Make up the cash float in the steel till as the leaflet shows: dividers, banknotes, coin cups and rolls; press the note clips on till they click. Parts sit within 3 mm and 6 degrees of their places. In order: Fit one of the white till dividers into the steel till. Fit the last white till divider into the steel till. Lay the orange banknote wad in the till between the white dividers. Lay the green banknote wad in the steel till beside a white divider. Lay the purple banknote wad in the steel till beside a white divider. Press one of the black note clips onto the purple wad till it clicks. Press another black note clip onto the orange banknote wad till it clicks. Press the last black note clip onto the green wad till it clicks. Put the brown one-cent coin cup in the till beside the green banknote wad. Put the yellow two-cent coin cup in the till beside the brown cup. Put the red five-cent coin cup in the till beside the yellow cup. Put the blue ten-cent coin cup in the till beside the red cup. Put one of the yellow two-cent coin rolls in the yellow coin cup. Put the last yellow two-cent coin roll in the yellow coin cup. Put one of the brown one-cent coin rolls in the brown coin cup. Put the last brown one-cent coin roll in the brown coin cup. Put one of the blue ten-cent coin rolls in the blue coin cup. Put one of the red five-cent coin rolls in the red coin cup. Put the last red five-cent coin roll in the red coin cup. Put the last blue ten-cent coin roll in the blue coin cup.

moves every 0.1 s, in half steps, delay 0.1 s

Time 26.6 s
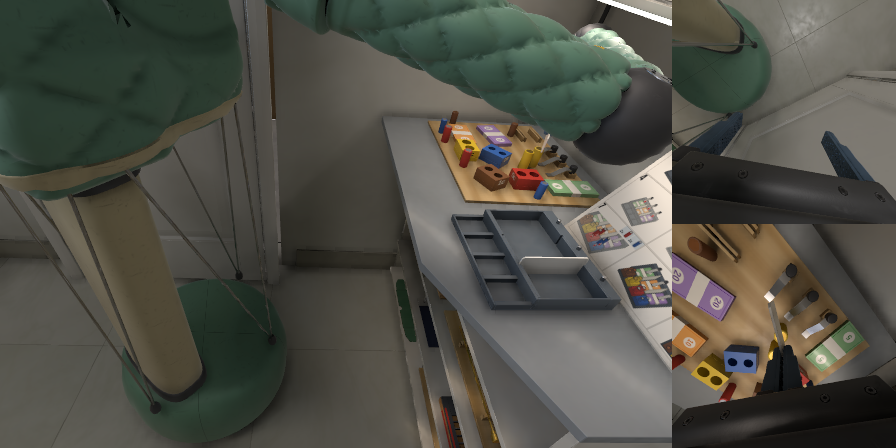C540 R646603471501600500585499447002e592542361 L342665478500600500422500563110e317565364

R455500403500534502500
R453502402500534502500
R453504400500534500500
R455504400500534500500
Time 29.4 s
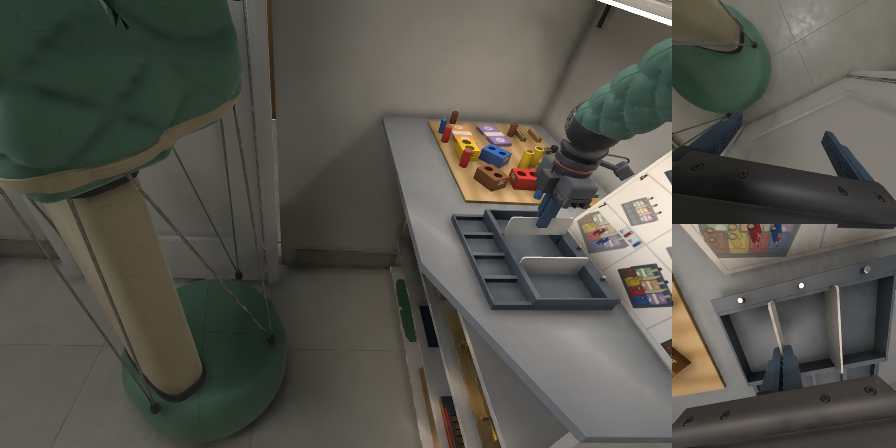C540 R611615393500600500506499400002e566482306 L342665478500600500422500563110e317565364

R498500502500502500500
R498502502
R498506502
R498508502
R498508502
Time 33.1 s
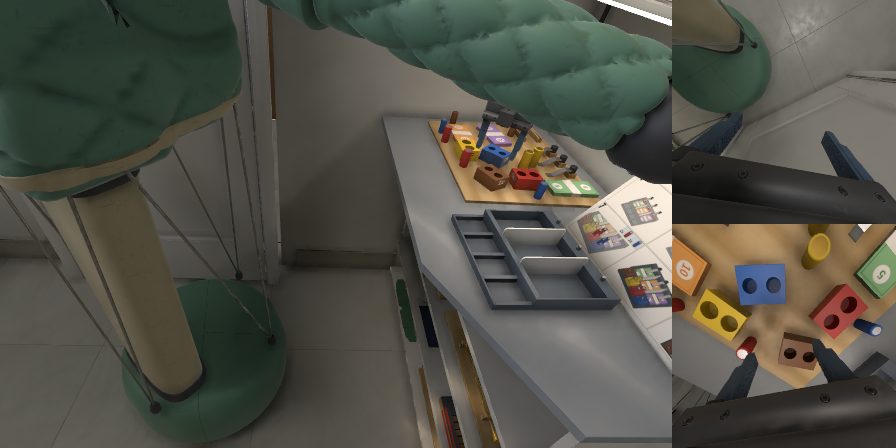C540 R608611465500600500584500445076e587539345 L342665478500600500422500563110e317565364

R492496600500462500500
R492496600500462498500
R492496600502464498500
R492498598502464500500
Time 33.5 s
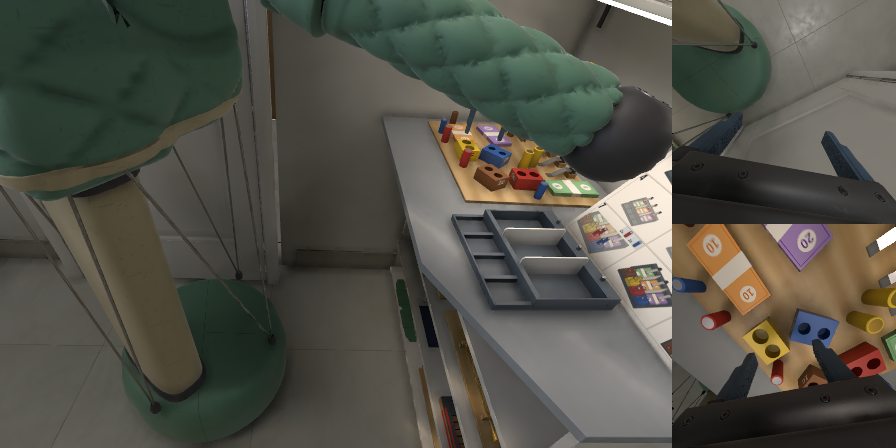C540 R607611487500600500596500471076e590550365 L342665478500600500422500563110e317565364

R492498592500464500500
R493498579500470500500e508514578
R495502559500478498500e505508556
R494506538502486498500
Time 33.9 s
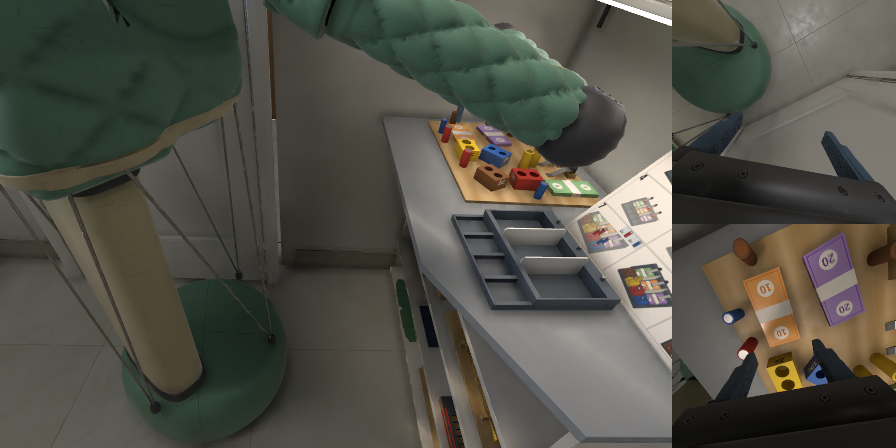C540 R606612504500600500600500493076e591554379 L342665478500600500422500563110e317565364

R495506522502492500500
hold
hold
hold
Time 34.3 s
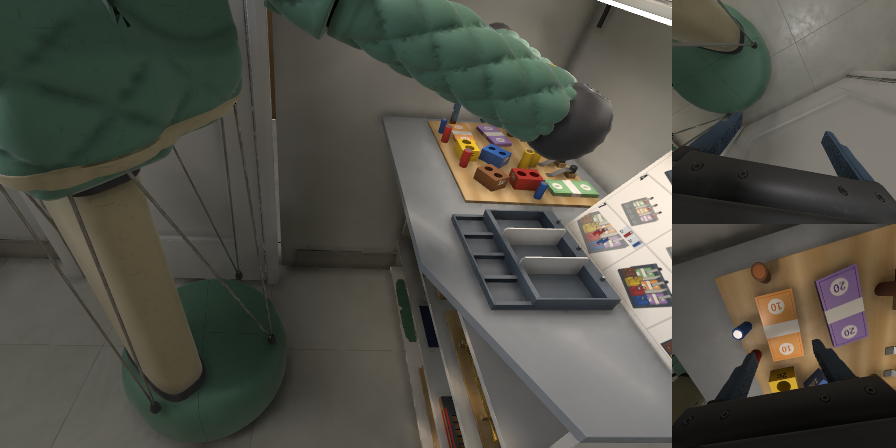C540 R606613510500600501600500500076e591555385 L342665478500600500422500563110e317565364

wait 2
R498496498
hold
R496496499
hold
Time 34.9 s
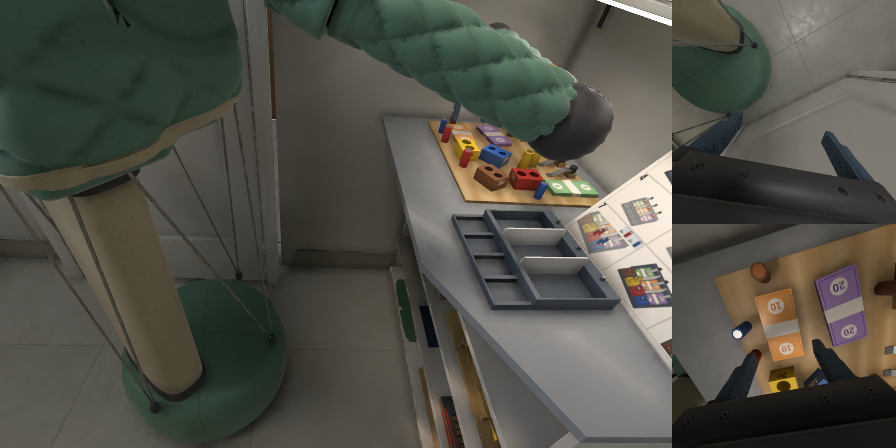C540 R606613509500600501600500500076e591555385 L342665478500600500422500563110e317565364

hold
R500540498
R500578498498500500500
R497568497
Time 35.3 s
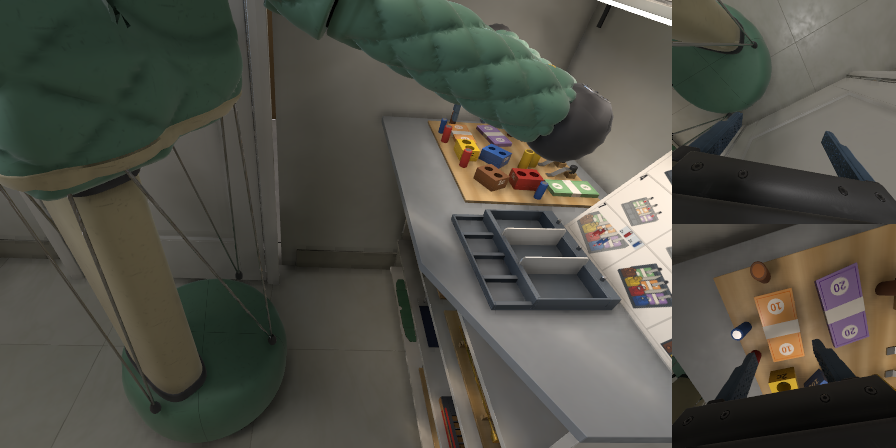C540 R606616509500600501600500500076e591556385 L342665478500600500422500563110e317565364

R498530500
R498508500
R496504499
hold
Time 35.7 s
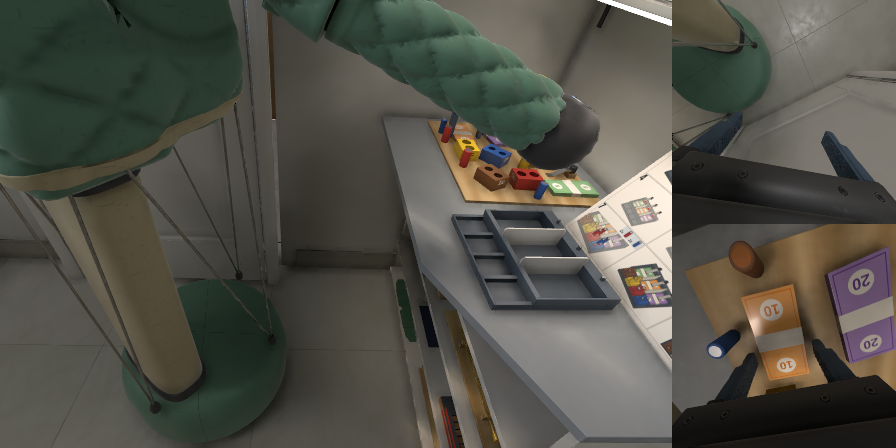C540 R606627509500600500600500500076e589560385 L342665478500600500422500563110e317565364

hold
R498496500500500498460
R498496500500500498460
R498496500500500500460
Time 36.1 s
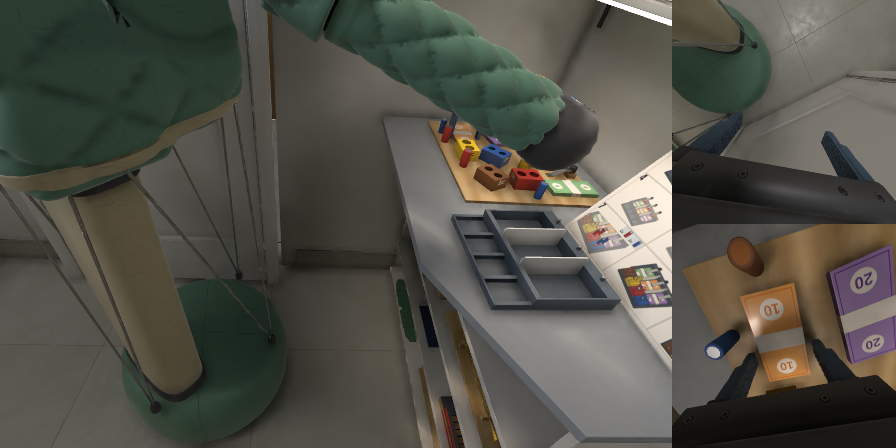C540 R606627509500600500600500500068e589560385 L342665478500600500422500563110e317565364

R498496500500500500460
R498496500500500500490
R498496500500500500490
R498496498500500500490
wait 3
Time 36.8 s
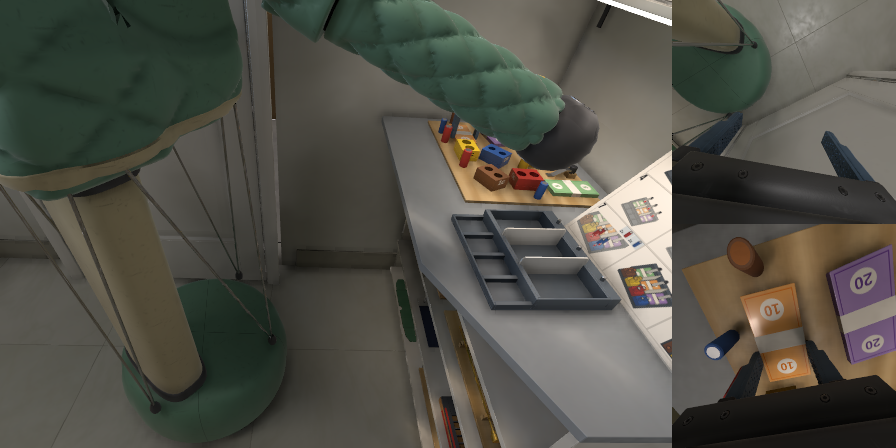C540 R606627509500600500600500500059e589560385 L342665478500600500422500563110e317565364

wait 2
R497468497500498500500
R497440486500494500500
R501426461498486500500
R501430434497476503500
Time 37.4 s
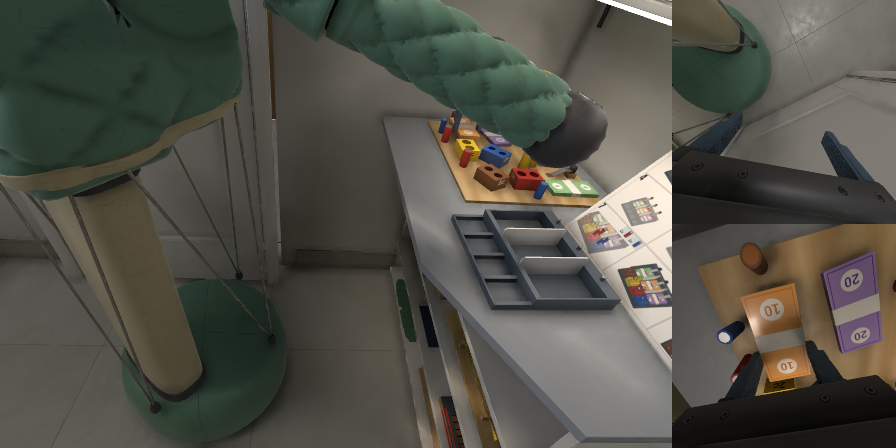C540 R606618505500600499600500506059e591556381 L342665478500600500422500563110e317565364

R503444413497468503500
R505462403497464503500
R506480400495464503500
R506488400495464503500e495448417
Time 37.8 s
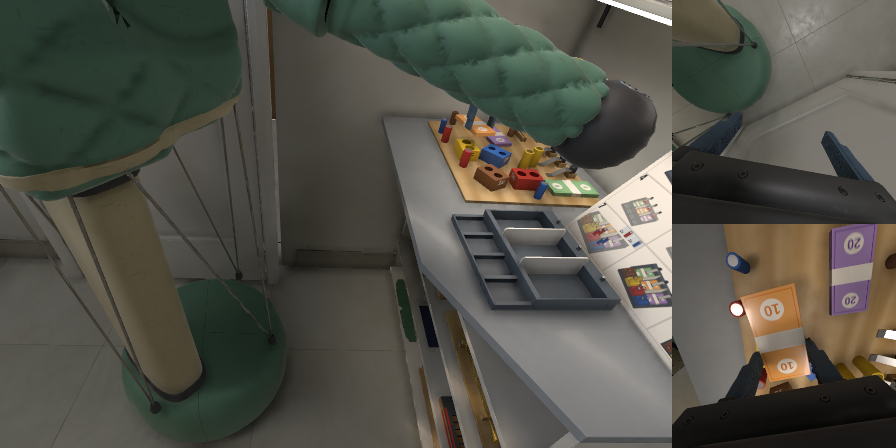C540 R607609485499600496595502531059e591546363 L342664478500600500422500563110e317565364

R506492400494464501500
R506490400494464501500
R504492399494464501500
R506492398496462501500
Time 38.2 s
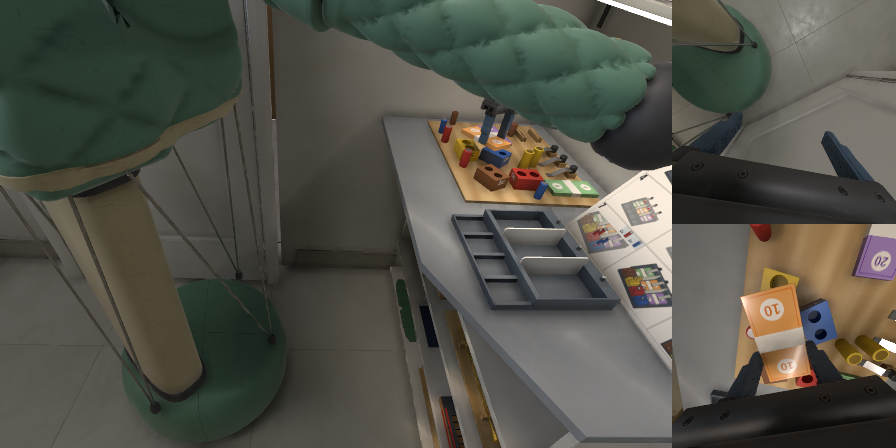C540 R609608464499600492583505555059e589535346 L342665478500600500422500563110e317565364

R506492400496462499500
R506492400494464499500
R506494402494464499500
R506494402496464499500
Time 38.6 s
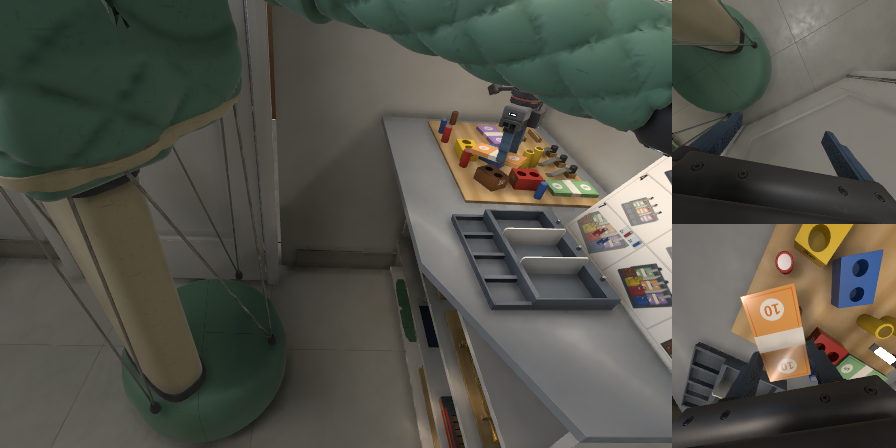C540 R611608442502599489565507576059e584522330 L342665478500600500422500563110e317565364

R506494398496464499500
R506494398496464499500
R506496402493464497500
R508494402493464497500
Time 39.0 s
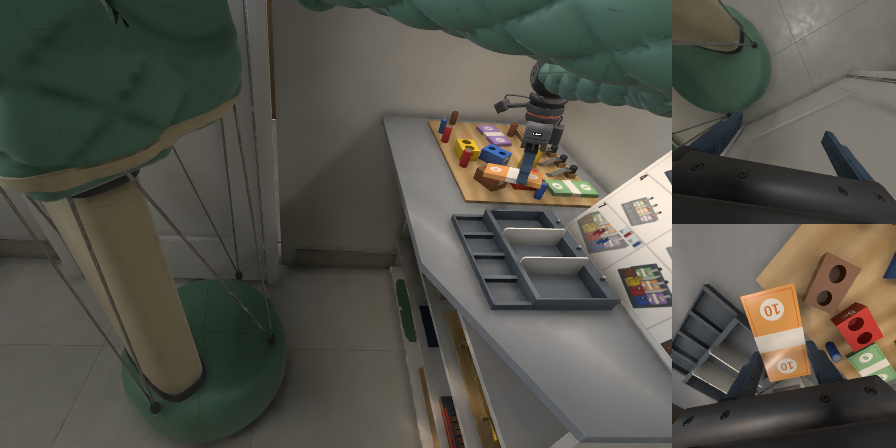C540 R612607420507599486541509591059e576506316 L342665478500600500422500563110e317565364

R506494402495464497500
R508494400495462497500
R507496404497464497500
R508494408497466497500e454432459
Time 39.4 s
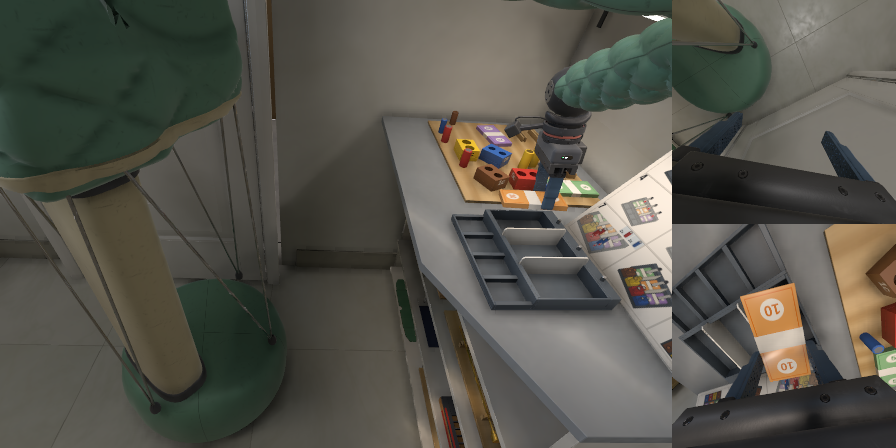C540 R615607398513598486515512598059e567489306 L342665478500600500422500563110e317565364

R504500419497470497500
R505504433498474498500
R504510454498482498500
R502514475498490498500
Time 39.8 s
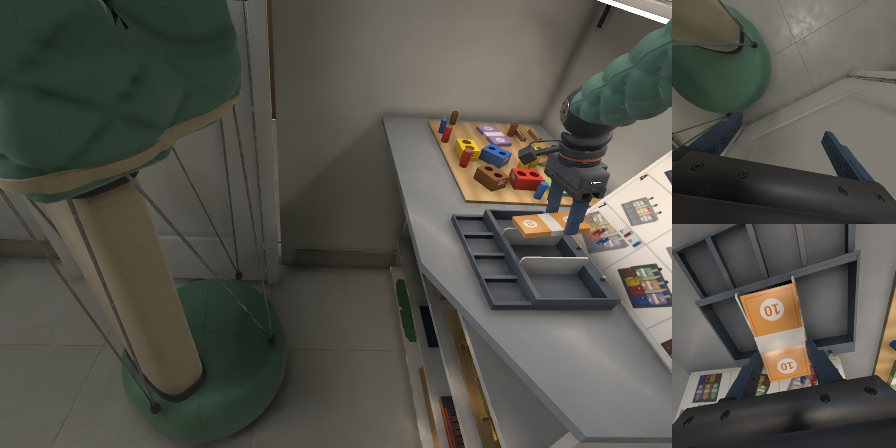C540 R616608384518598488496513599059e561480301 L342665478500600500422500563110e317565364

R500508490
R500500500
hold
hold
hold
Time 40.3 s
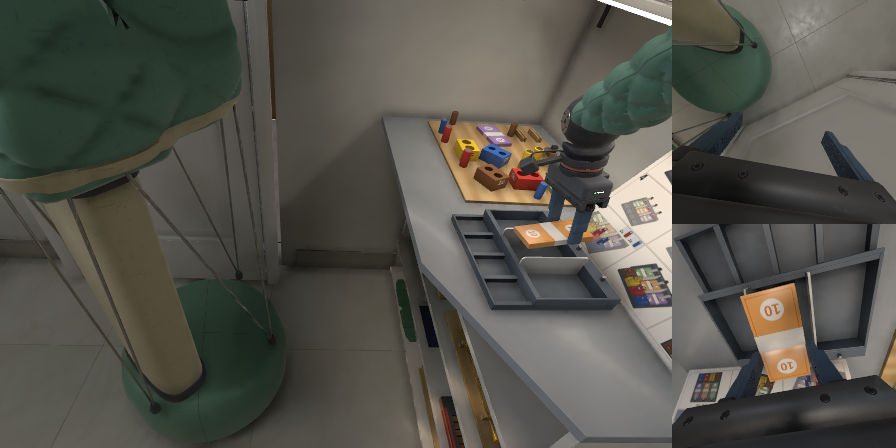C540 R616610382518597487495514599059e560479301 L342665478500600500422500563110e317565364

hold
R501498504
hold
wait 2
R500516502
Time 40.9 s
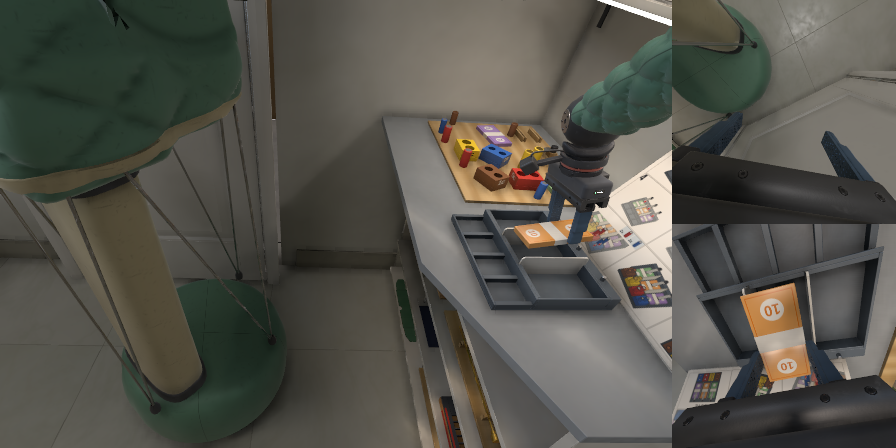C540 R616610382518598487495514599059e561480301 L342665478500600500422500563110e317565364

R500534502500500498500
R500532502
R501518504
R497508507
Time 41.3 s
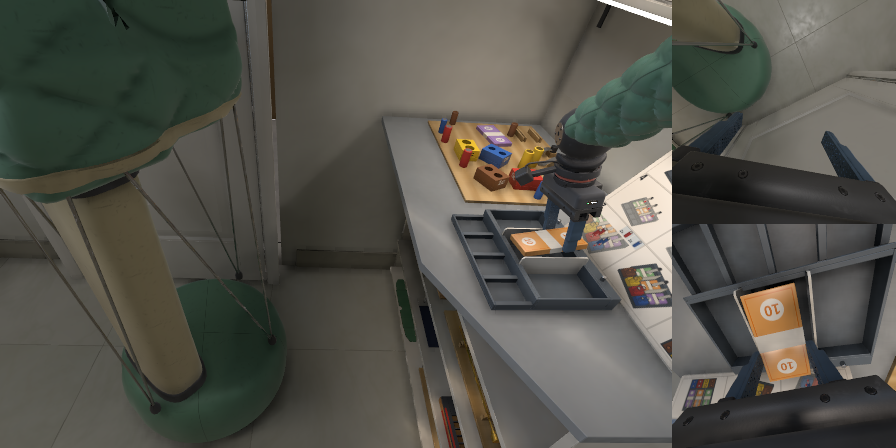C540 R617616383519597487495514599059e563483303 L342664478500600500422500563110e317565364

R496502509502500500500
R497502507508500500500
R499504504515498501500
R498506502518498500500
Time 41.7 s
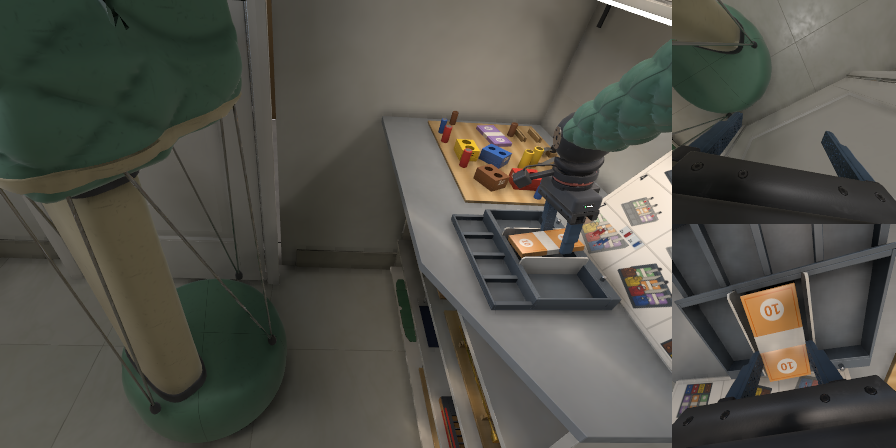C540 R616618383519598493495508599059e563482302 L342665478500600500422500563110e316565364

R498508502518500500500
hold
R499500504504500501500
hold
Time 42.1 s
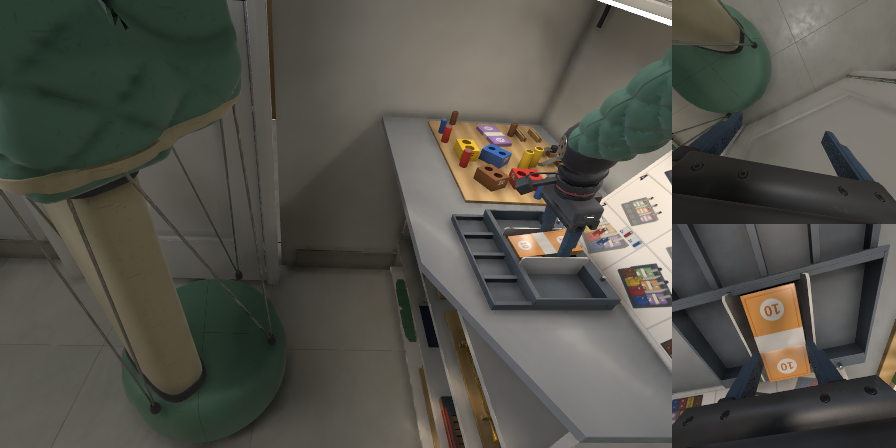C540 R616619383519598501495500600059e561480301 L342665478500600500422500563110e317565364

hold
R500514502
R500530502
R498532502498500500500
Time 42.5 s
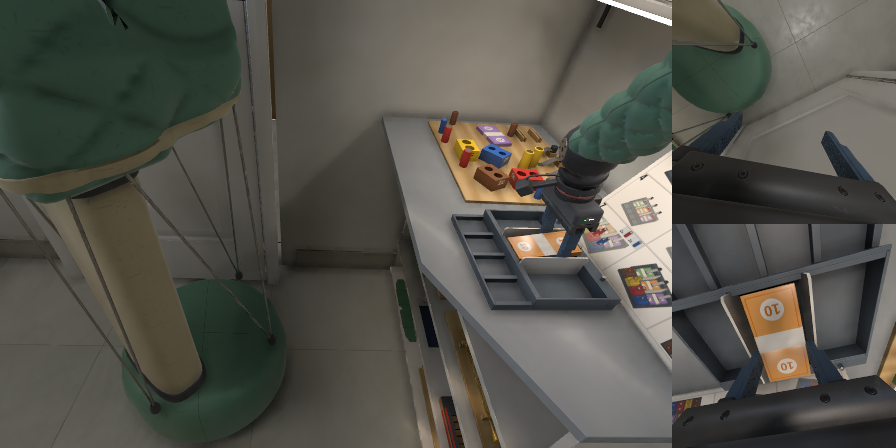C540 R616622383519598502495499600059e562482302 L342665478500600500422500563110e317565364

R500520502498500500510
R500516502498500500505
hold
hold
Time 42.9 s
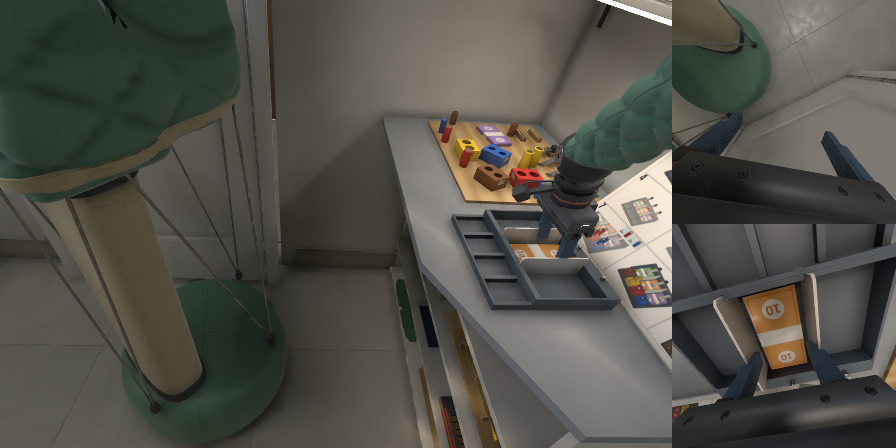C540 R616623383519598502495499600061e563483302 L342665478500600500422500563110e317565364

R500512502500500500494
R500508502
R500494502
R498494502
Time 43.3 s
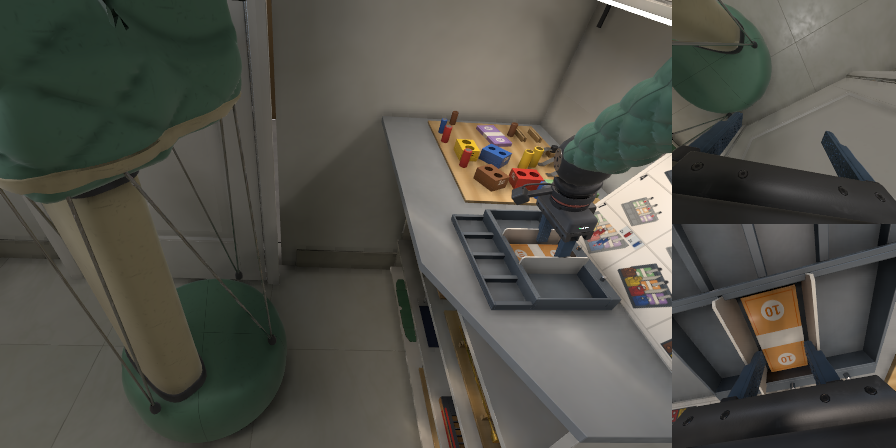C540 R617624383519598502494499600055e563483303 L342664478500600500422500563110e317565364

hold
hold
hold
R500468502
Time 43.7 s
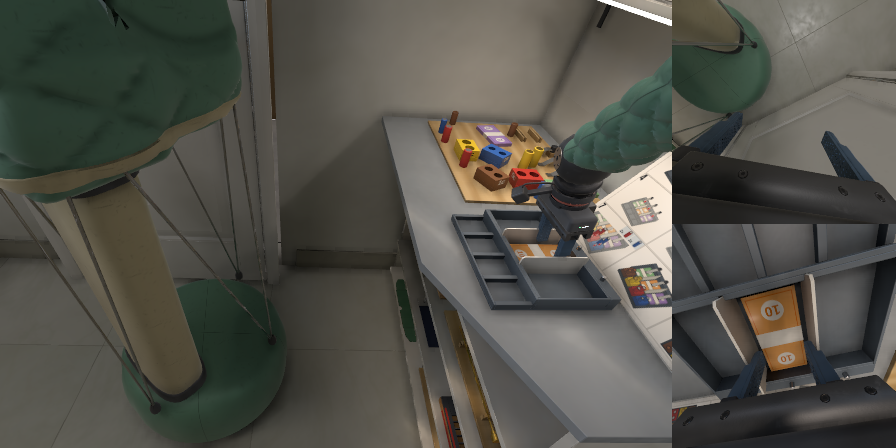C540 R616624383519598502494499600055e563483302 L342665478500600500422500563110e317565364

R501442504
R508440517498500502500e487486489
R516456533498500502521
R530476559499500504500
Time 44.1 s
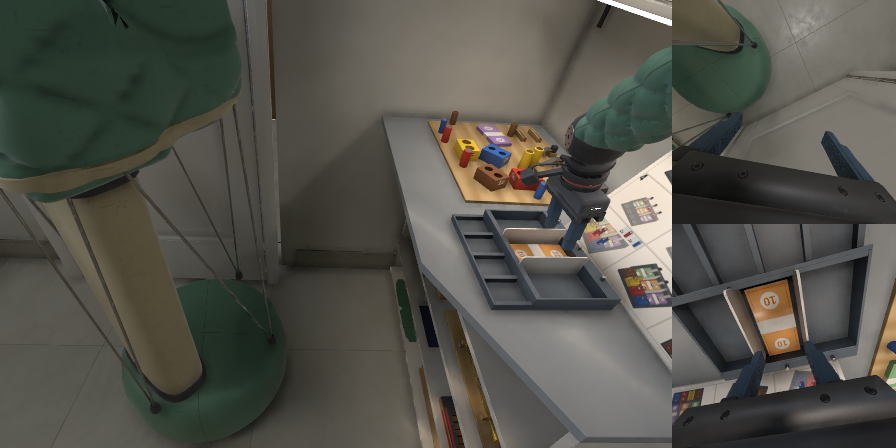C540 R618613387518598501495500600055e561480301 L342665478500600500422500563110e317565364

R541492581499500506500
R542498595500502508500
R540498602499502506500
R540498602499502506500
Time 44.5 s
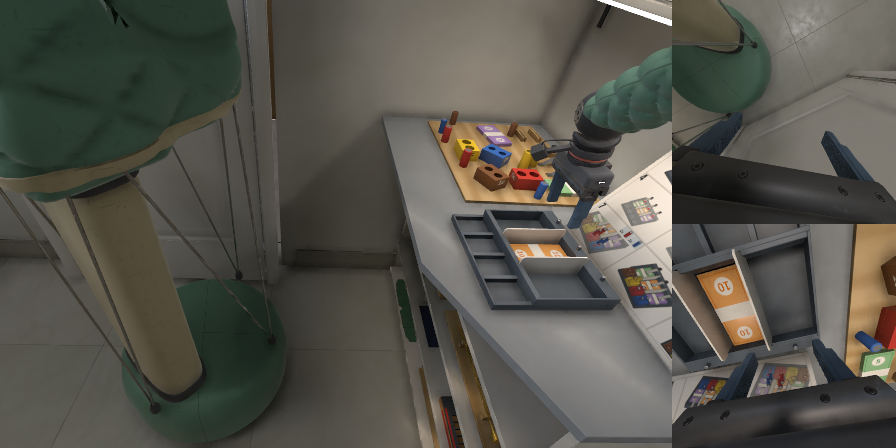C540 R627612405513599501495500600076e570495308 L342664478500600500422500563110e317565364

R541498597499500506500
R544496595499500506500
R549498589499502506500
R558506583499502506500
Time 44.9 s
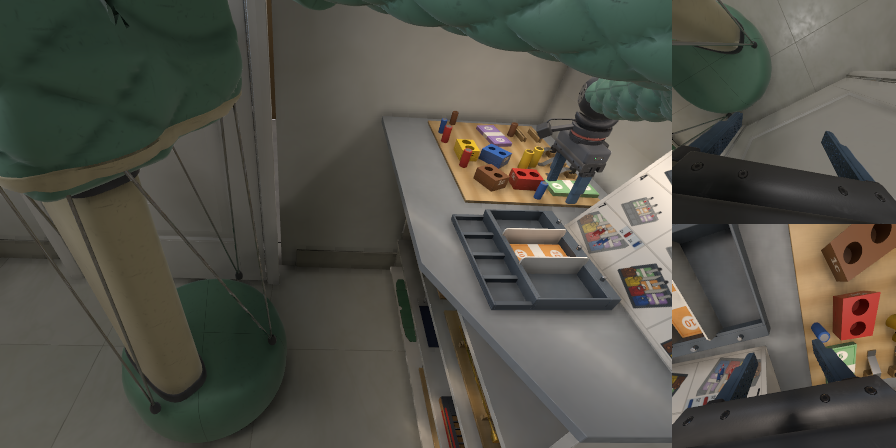C540 R637612426507600500496500600076e580513321 L342665478500600500422500563110e317565364

R562516576499500506500
R567522571501500504500e532568577
R565524561501502504500e530556579
R558518548
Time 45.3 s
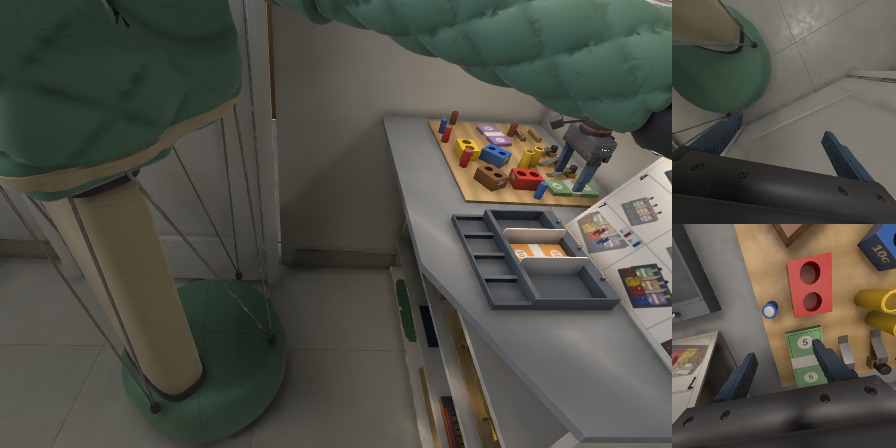C540 R652617441502600500497500600076e587529338 L342665478500600500422500563110e317565364

R547514536500500502500
R534510521
R520506514500500500500
R510500506
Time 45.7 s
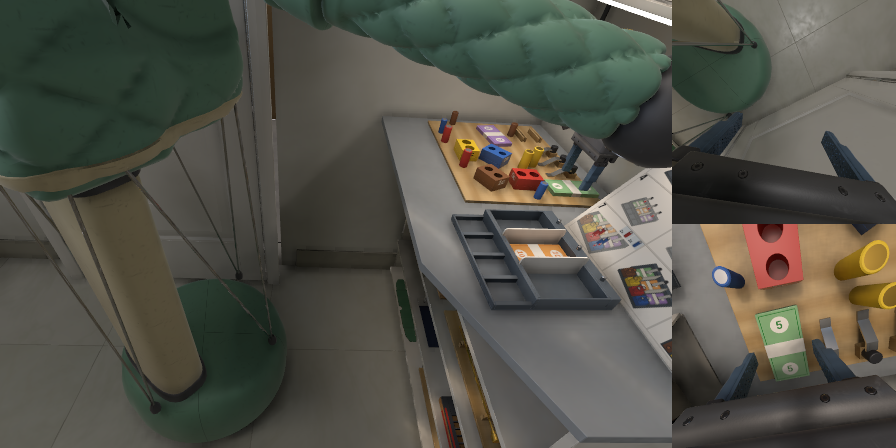C540 R660620447500600501497499600076e589535348 L342665478500600500422500563110e317565364

hold
hold
hold
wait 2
R497494497
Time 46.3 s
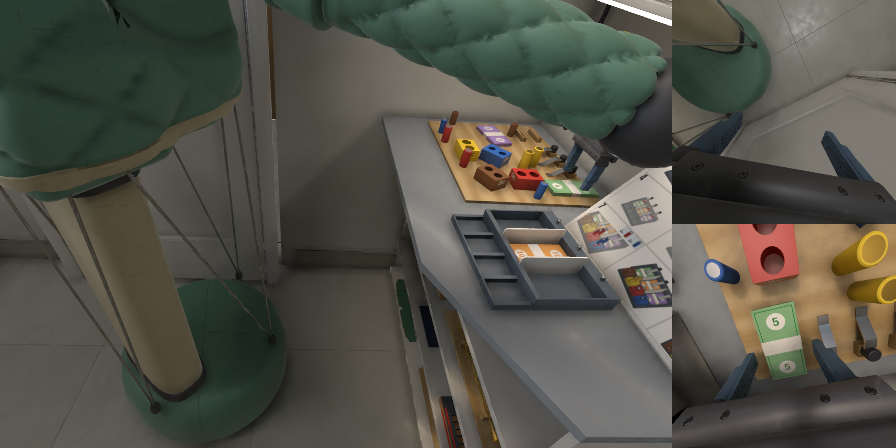C540 R661621448500600501497499600076e590535348 L342665478500600500422500563110e317565364

hold
hold
hold
R496510499
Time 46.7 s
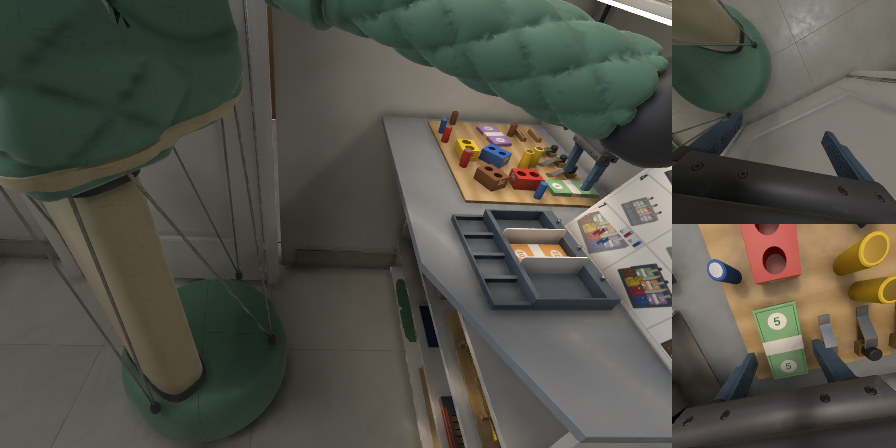C540 R661620447500600501497499600076e590535348 L342665478500600500422500563110e317565364

R496524499498500500500
R496526499
R498516498
R498508498
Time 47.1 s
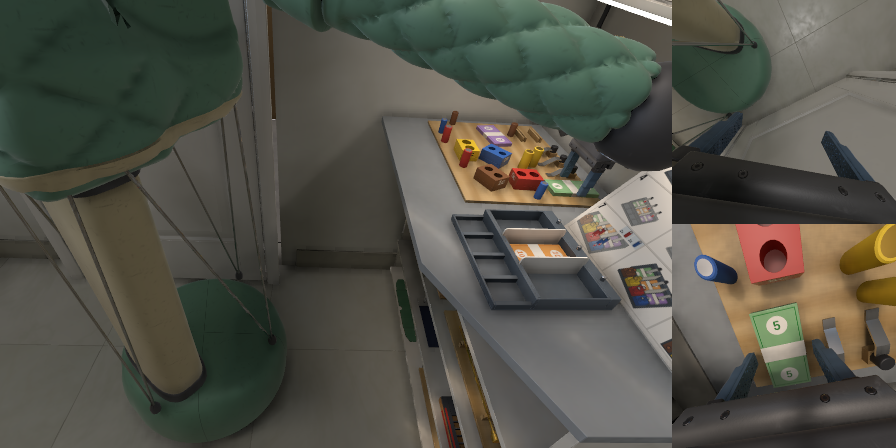C540 R661626447500600500497500600076e589537349 L342665478500600500422500563110e317565364

R498504500
hold
hold
R498496498500500500460
R498496498500500500460
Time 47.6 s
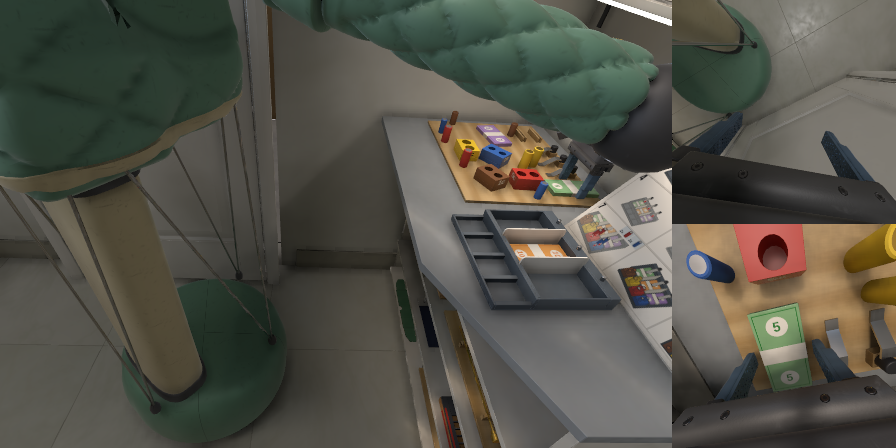C540 R661627447500600500497500600076e589537349 L342665478500600500422500563110e317565364

R498496500500500500460
R496496501500500500460
R496496501500500500490
R498496498500500500490
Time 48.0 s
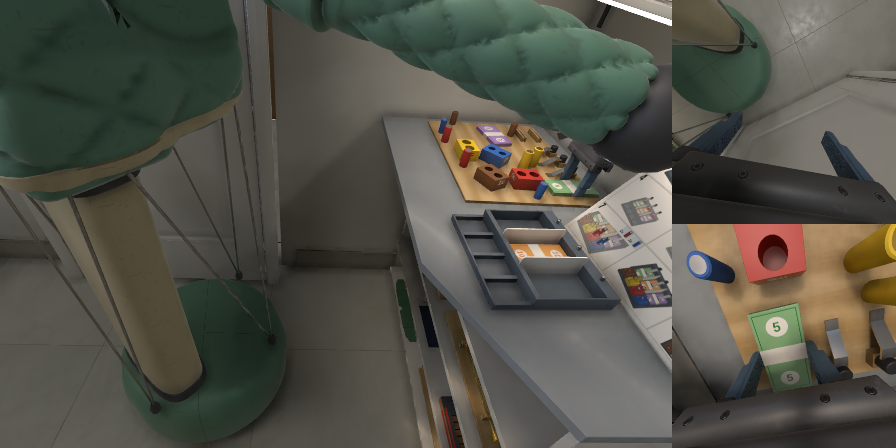C540 R660627447500600500497500600059e589537349 L342665478500600500422500563110e317565364

R498496498500500500490
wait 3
R498496500
hold
hold
R494470499500506500500
R489446496500512500500
R482438492502522498500
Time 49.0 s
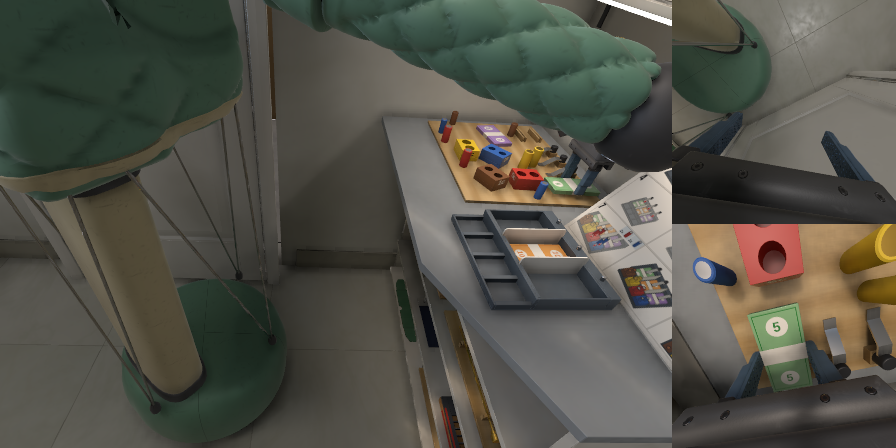C540 R660622447500600500502500600059e589535347 L342664478500600500422500563110e317565364

R475446489500532498500
R473458490500536498500
R475470489500538498500
R475478487500538498500
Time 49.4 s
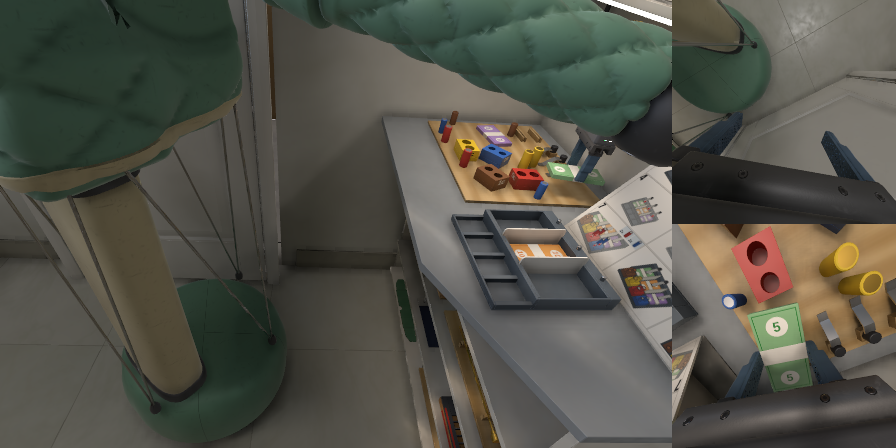C540 R655613444502600499527500596059e588530341 L342665478500600500422500563110e317565364

R475482487500536498500
R475486487499536496500
R475486487497536497500
R474488485498536498500
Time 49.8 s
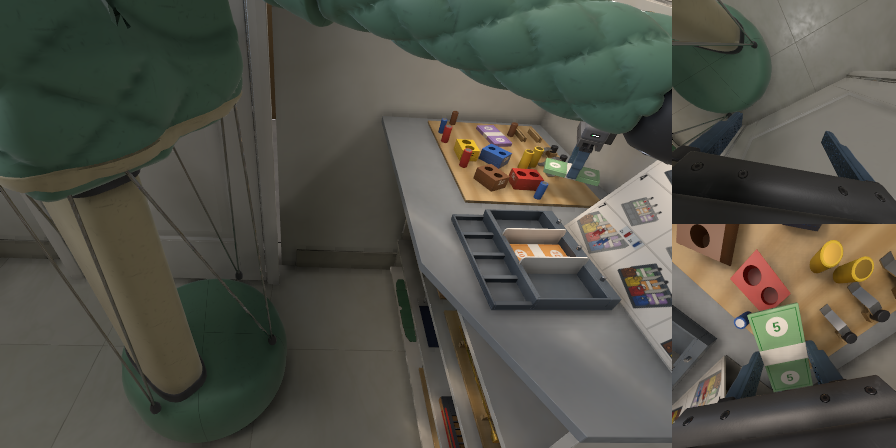C540 R650611442504600498553500585059e586527337 L342665478500600500422500563110e317565364

R474490485498536498500
R474492485498538498500
R474492485498538498500
R474494483500538498500
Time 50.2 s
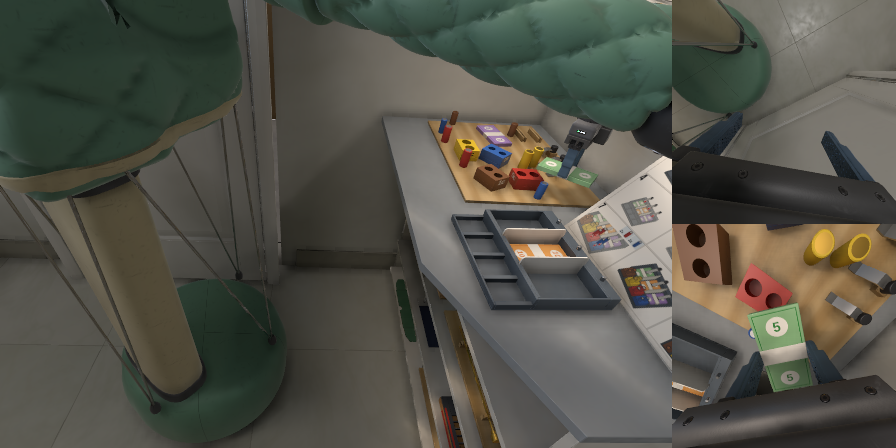C540 R645610438504600495574500567059e585525334 L342665478500600500422500563110e317565364

R474494485500536498500
R476494483498536498500
R476494483496538499500
R476494483498538500500
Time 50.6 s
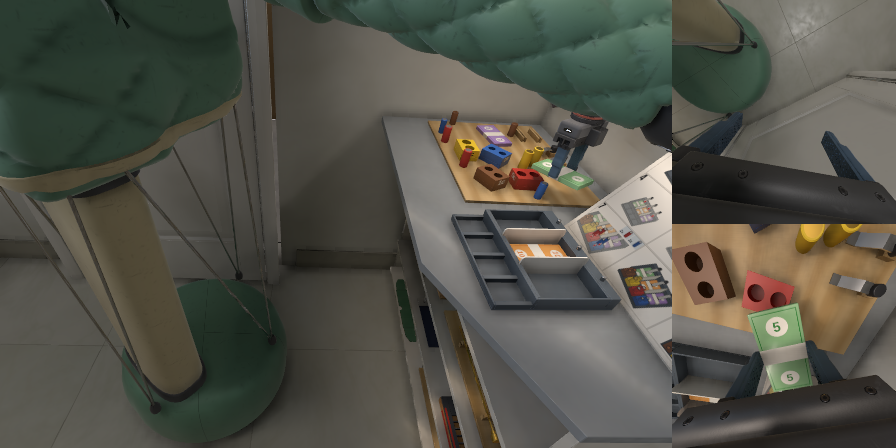C540 R640609435504600492590500544059e584523330 L342665478500600500422500563110e317565364

R476494483498538500500
R477494481498536498500
R477494479496536499500
R477494479496536501500
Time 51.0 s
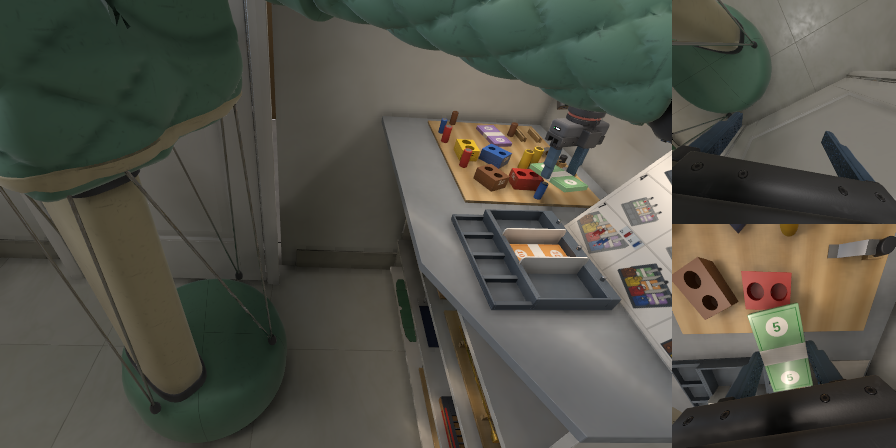C540 R635609431502599490599500517059e583520327 L342665478500600500422500563110e317565364

R477494481498536500500
R477494481498538500500
R479494480498538500500
R479494478496536501500
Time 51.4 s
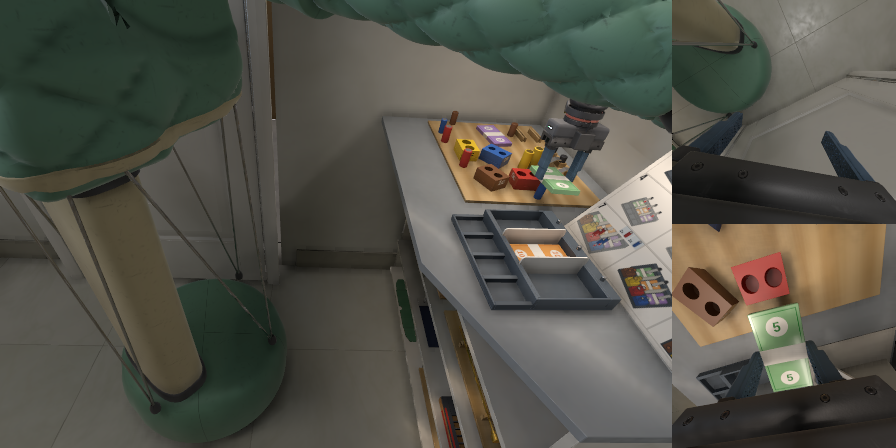C540 R631609427499599488600500492059e582518325 L342665478500600500422500563110e317565364

R479494478496536501500
R481494478498536500500
R481494478498538500500
R481496478498538500500
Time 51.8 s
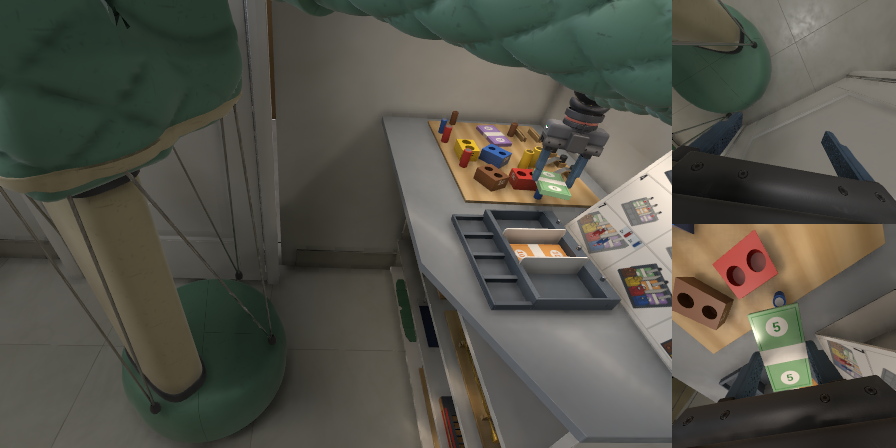C540 R627608422494599487592500462059e580514321 L342665478500600500422500563110e317565364

R481498478497536503500
R481498478497536503500
R483498477498536500500
R483498477498538502500
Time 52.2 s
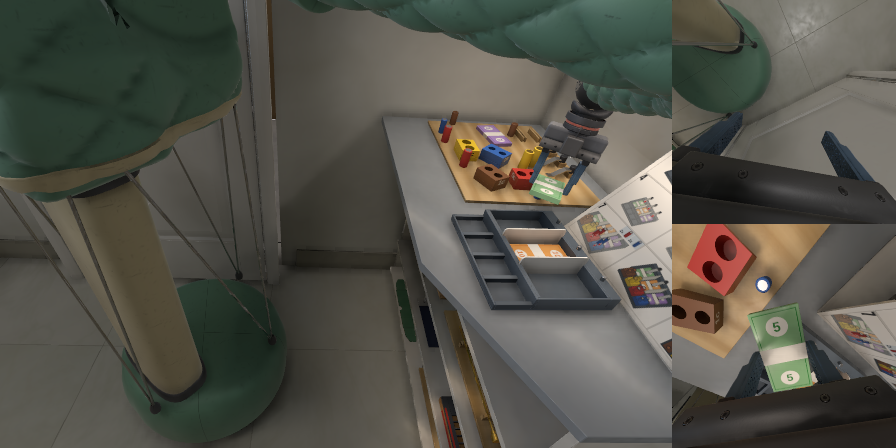C540 R623609417490599487578500438059e578510318 L342665478500600500422500563110e317565364

R481498478498538502500
R481498480498536502500
R481500480498536502500
R481500480498536502500
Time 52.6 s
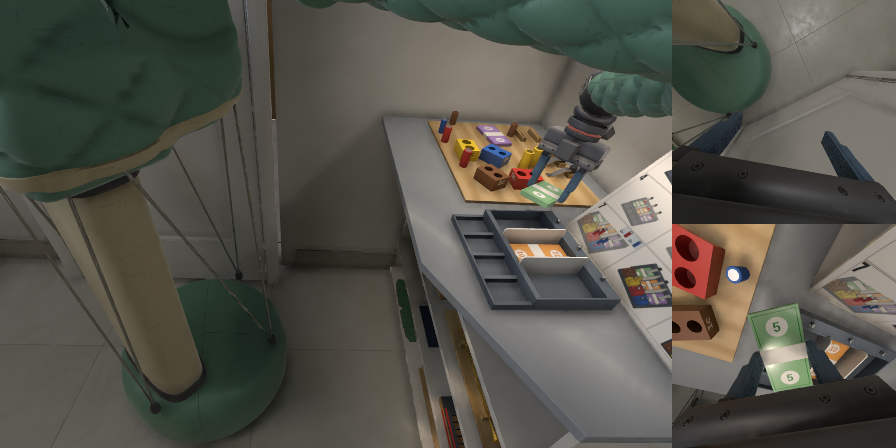C540 R620609412484598490558501419059e576506315 L342665478500600500422500563110e317565364

R479498480498538502500
R480498482498538502500
R479498480498538502500
R480500482500536502500
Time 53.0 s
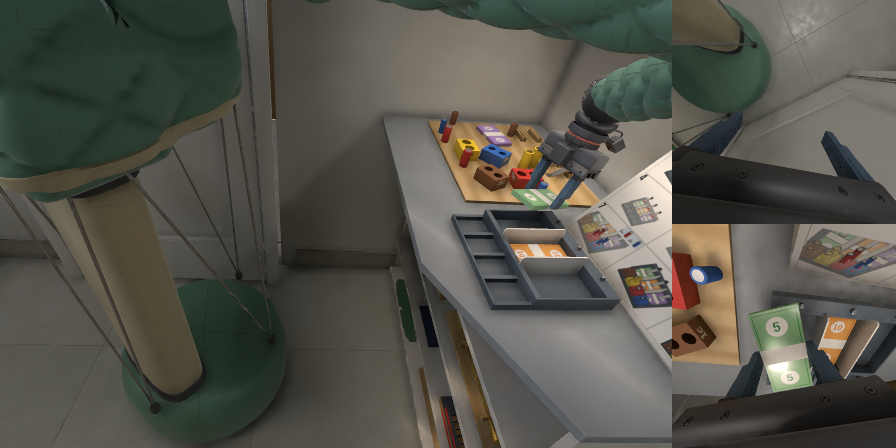C540 R616610408480598493533500406059e573500312 L342665478500600500422500563110e317565364

R478500483501536504500e485482481
R480498484499534504500
R483498489498530502500
R488500492500516500500
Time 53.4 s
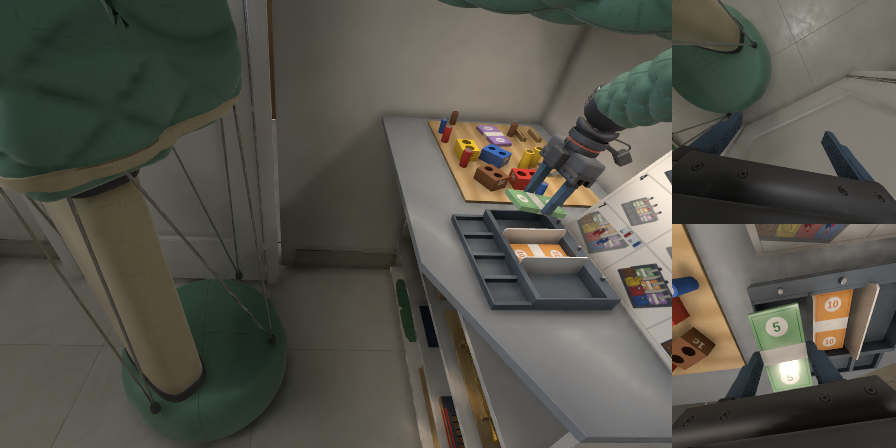C540 R612610404477597498508500400059e571497309 L342665478500600500422500563110e317565364

R495496497500506500500
R498496500
hold
hold
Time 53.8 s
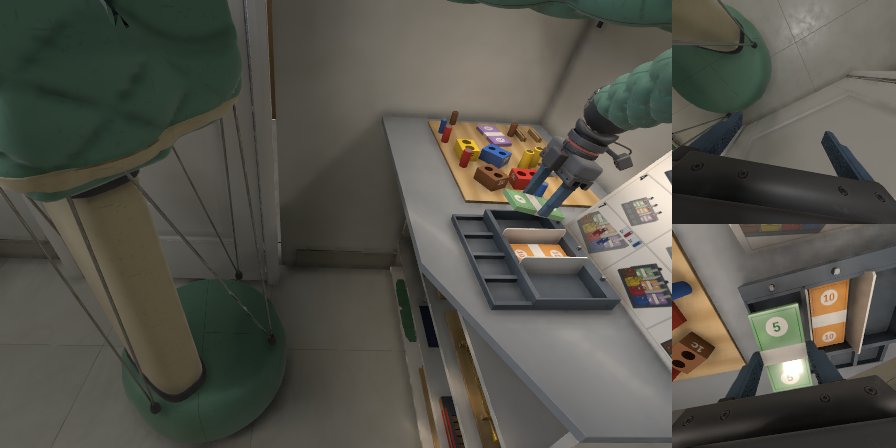C540 R611611404477597499505500400059e570496309 L342665478500600500422500563110e317565364

hold
hold
R498498502
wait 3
R500518500
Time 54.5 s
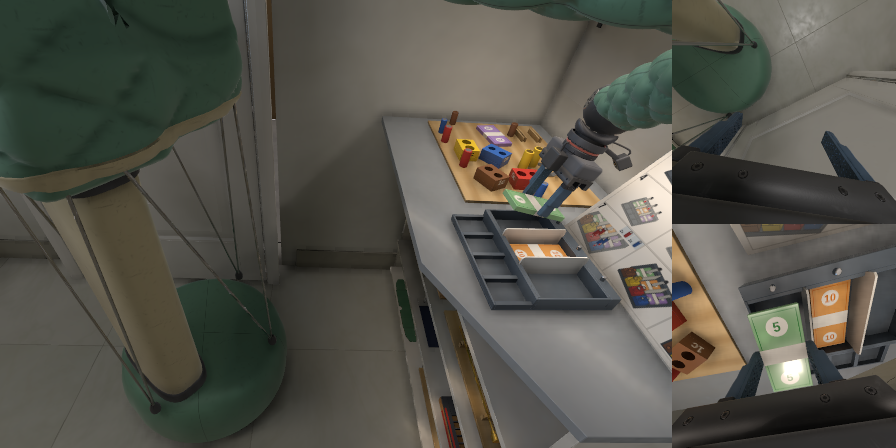C540 R611611404477597499505500400059e571496309 L342665478500600500422500563110e317565364

R500538500500500498500
R500538500
R500522500
R500514498
